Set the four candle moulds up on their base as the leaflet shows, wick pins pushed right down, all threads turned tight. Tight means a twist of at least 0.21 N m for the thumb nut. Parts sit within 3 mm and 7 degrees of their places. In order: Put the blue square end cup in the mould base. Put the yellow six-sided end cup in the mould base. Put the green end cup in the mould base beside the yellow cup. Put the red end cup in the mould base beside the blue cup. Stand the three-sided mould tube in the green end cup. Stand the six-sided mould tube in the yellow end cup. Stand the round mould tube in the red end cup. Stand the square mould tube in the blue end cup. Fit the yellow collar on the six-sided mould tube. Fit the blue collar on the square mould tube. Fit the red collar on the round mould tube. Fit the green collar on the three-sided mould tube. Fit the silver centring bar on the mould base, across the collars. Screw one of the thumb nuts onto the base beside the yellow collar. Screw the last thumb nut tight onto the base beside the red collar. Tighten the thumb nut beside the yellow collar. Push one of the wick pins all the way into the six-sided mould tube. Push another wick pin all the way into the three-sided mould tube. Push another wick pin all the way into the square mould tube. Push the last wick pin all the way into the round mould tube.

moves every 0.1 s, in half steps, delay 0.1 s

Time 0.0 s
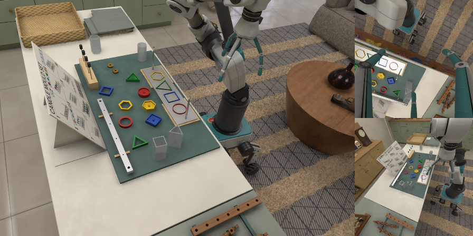C546 R571650465500600500533500406175t500404700i583548700m417548700e518615526

R503502501
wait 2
R500504500e497496502
Re495494503
Re495490503
Re494488506
Re494486506
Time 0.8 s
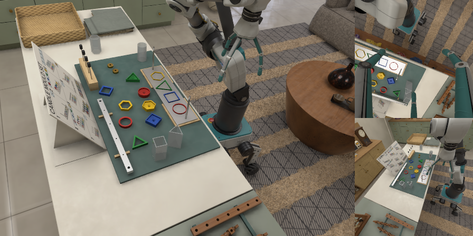C546 R571650465500600500533500406175t500404700i583548700m417548700e518614526

Re494484506
Re494482509
Re494478509
Re495476511
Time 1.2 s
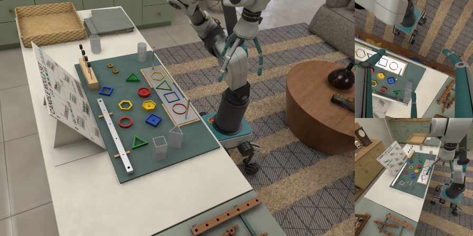C546 R571650465500600500533500406175t500404700i583548700m417548700e517612527

Re495474511
R503504501e496472512
Re496470512
Re497468514
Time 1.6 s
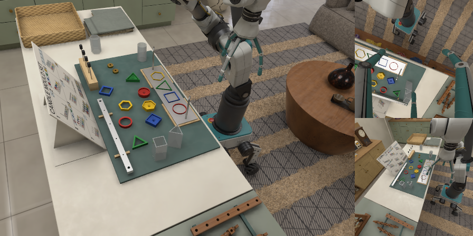C546 R571650465500600500533500406175t500404700i583548700m417548700e517608529

Re497468514
Re497468514
Re499466513
Re500464514
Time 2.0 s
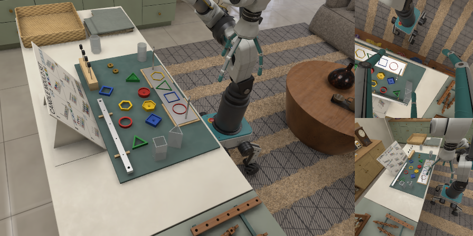C546 R571650465500600500533500406175t500404700i583548700m417548700e516602531

Re500464514
Re502464513
Re501466512
Re503464512
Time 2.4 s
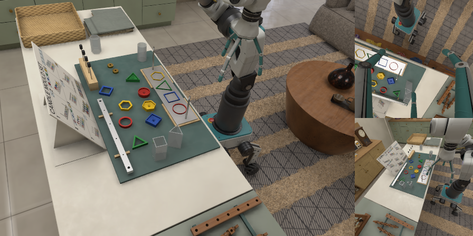C546 R571650465500600500533500406175t500404700i583548700m417548700e517597533

Re502466511
Re502464511
R502502499e502464511
Re504462509
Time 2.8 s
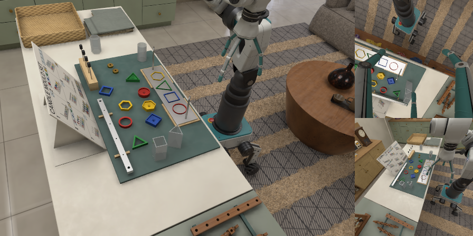C546 R571650465500600500533500406175t500404700i583548700m417548700e517591534

Re504462509
Re504462509
Re503464508
Re503464508
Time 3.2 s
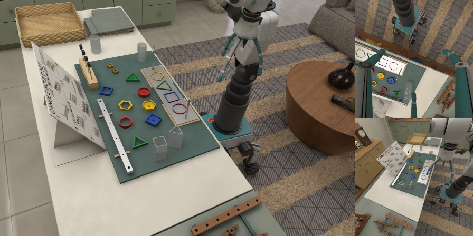C546 R571650465500600500533500406175t500404700i583548700m417548700e518586535

R503502501e502466506
Re503464505
Re503464505
Re502466503
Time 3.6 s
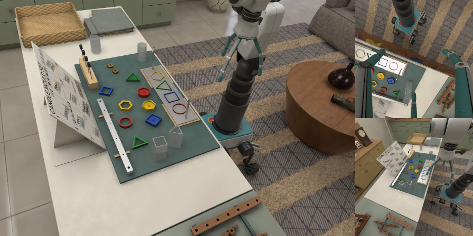C546 R571650465500600500533500406175t500404700i583548700m417548700e518580536

Re502464503
Re502464503
R503500501e501468502
Re501474502
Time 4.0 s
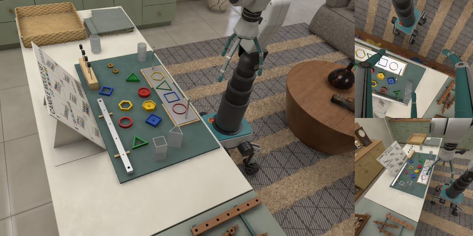C546 R571650465500600500533500406175t500404700i583548700m417548700e519575536

Re501478502
Re501480502
Re501480502
Re500484500
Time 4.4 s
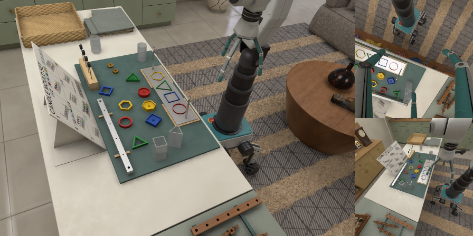C546 R571650465500600500533500406175t500404700i583548700m417548700e519571536

hold
R502500499
hold
Re501492502
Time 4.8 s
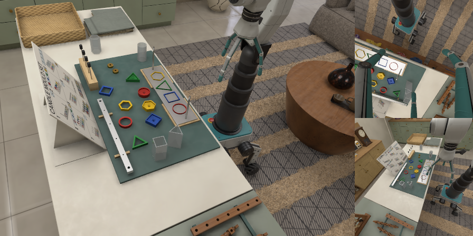C546 R571650465500600500533500406175t500404700i583548700m417548700e519570536

hold
hold
hold
hold
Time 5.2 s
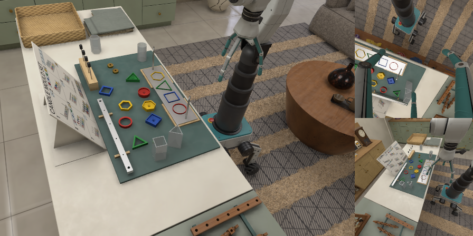C546 R571650465500600500533500406175t500404700i583548700m417548700e519569536

B500502501
B502511507
B505526517
B507540526
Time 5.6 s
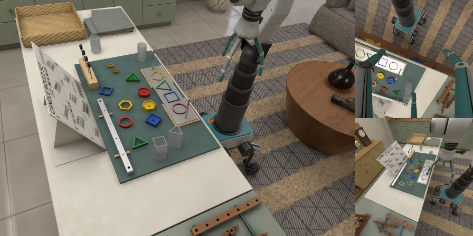C546 R572650464500600500534500406175t500404700i583548700m417548700e519569534

B508549531
R511506483 B508550531
B507541526
B505525517
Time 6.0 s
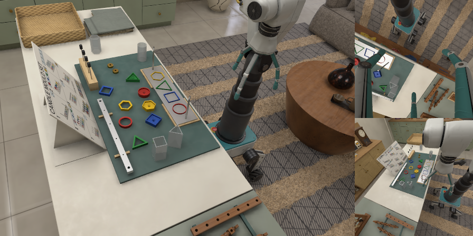C546 R583650439500600500542500409175t500404700i583548700m417548700e526569504

hold
hold
hold
hold
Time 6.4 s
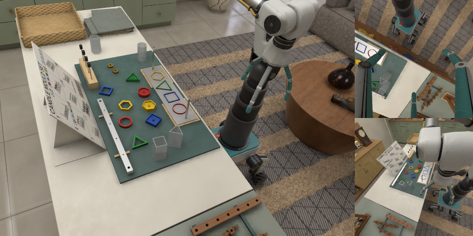C546 R588650431500600501544501410175t500404700i583548700m417548700e525569498

hold
hold
hold
hold
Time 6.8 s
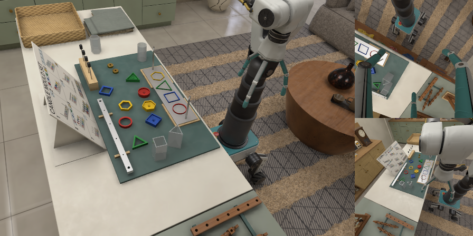C546 R586650434500600500544500410175t500404700i583548700m417548700e526569498

hold
hold
R478500507500532500500t500501500i499500500m501500500 B500500500
R454502511500562500500t500507500i494497500m506497500
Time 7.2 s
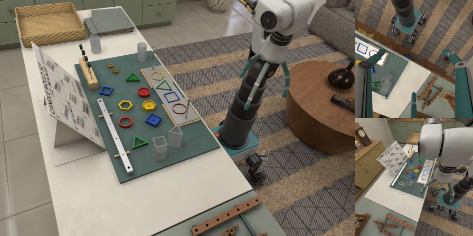C546 R587650433500600500544500410175t500404700i583548700m417548700e526569497

R420508517500590500500t500512500i490494500m510494500
R393520523500602500500t500511500i490494500m510494500e454482569
R373530526501604502500t500511500i491494500m509494500
R367538528501602502500t500511500i490494500m509494500
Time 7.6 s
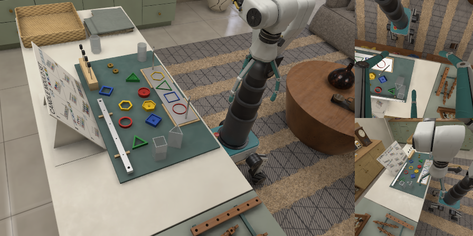C546 R577651435500600500506500400156t500415700i573542700m427542700e522567504

R366544529501600502500t500511500i491495500m509495500
R365550527500598500500t500511500i490495500m510495500
R366554529500594500500t500511500i490495500m510495500e457510569
R369558527498592501500t500511500i490494500m510494500
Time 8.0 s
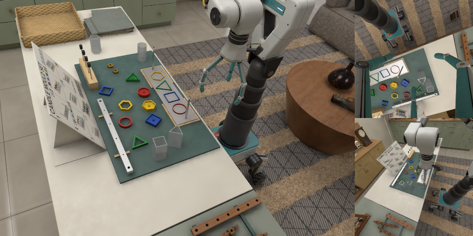C546 R555657439500600501452501412129t500429700i562536700m438536700e513568516

R371562526499590503500t500511500i490494500m510494500
R372566524501590502500t500511500i490494500m510494500
R375572525501588502500t500511500i490494500m510494500
R378578523501586502500t500512500i490494500m510494500e474532537
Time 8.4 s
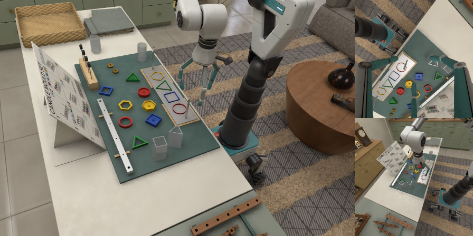C546 R534667444500600500415500447100t500444700i549528700m451528700e508571525

R384586524501586502500t500503500i497498500m503498500e476534533
R390592522499584503500t500512498i484491498m515491498e478540524
R396600521499582503500t500503500i497498500m503498500e479548516
R405608520499580503500t500510499i490494499m511494499e480554513
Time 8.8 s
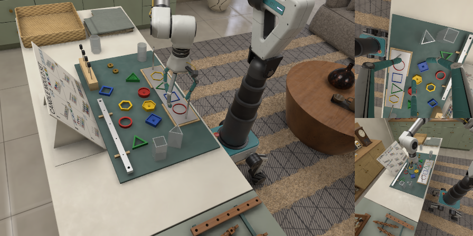C546 R515680448501600501400501492077t500455699i539522699m461522699e503577530

R422618516498574501500t500497501i505503501m496502501e484560501
R438620512498568501500m497502500
R459612508500552500500
R477592505501538502500t500499500e493558493
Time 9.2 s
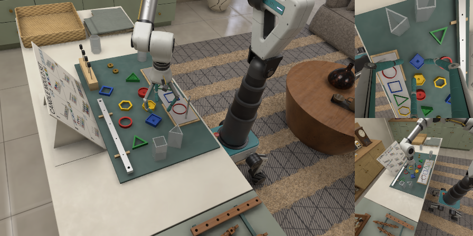C546 R501697451501600500406500533070t500458700i536521700m465520700e501587531

R492562503
R500532500499510503500
R502514499
R502504499
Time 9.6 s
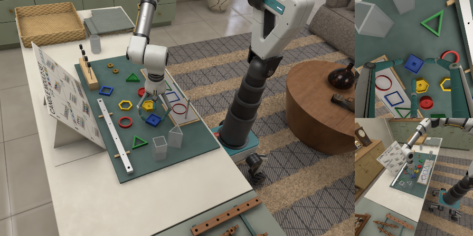C546 R498709452500600501412500548073t500457700i537522700m463521699e500594529

hold
R502500499500500500500
R502502499
R502512499
R502526499
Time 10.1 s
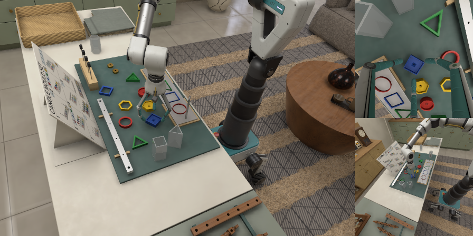C546 R497710452500600500413500549073t500457700i537522700m463521699e500595529

R502532499
R502530499
R502520499
hold
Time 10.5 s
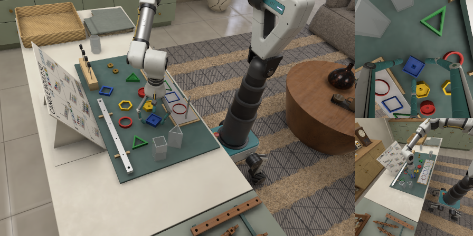C546 R497714451500600500413500549073t500457700i537522700m463521699e500597528

hold
Rt500503500i497498500m502499500
Rt500505500i496497500m504498500
R503502501t500505500i495497500
Rt500505500i495497500m504498500
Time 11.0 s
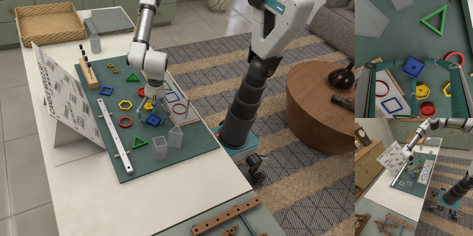C546 R497715451500600500413500549068t500460700i535520700m464521699e500598528

Rt500505500i495497500m504497500
Rt500505500i495497500m504497500
Rt500505500i495497500m504498500
Rt500505500i499500500m500501500
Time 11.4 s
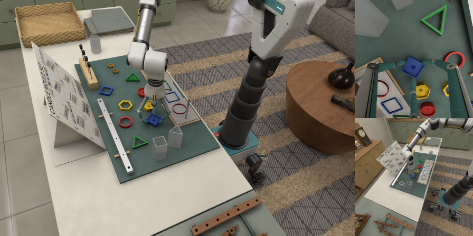C546 R497715452500600500413500549056t500467700i530517700m468517700e500598528

Rt500504499i494497498m506498499
Rt500509498i485492496m514492497
Rt500514496i477487493m523486494
Rt500515496m524486494
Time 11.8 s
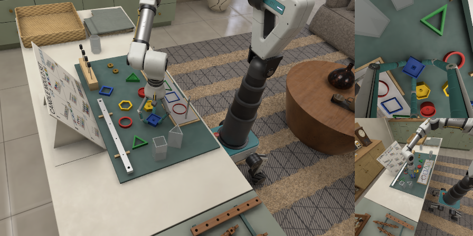C546 R497715452500600500413500549053t500470699i529516699m469517699e500598528

Ri478489494m523488494
hold
Ri477489494
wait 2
Ri477490494m524489494
hold
R505502497
hold
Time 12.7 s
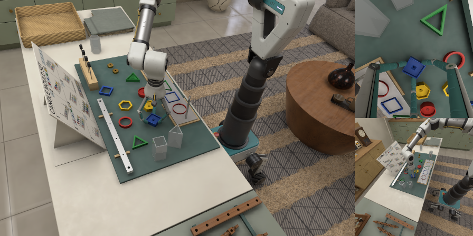C546 R497715452500600500413500549051t500471699i528515699m470517699e500598528

hold
hold
hold
R506480506500504500500t500513497i476491493m524489493
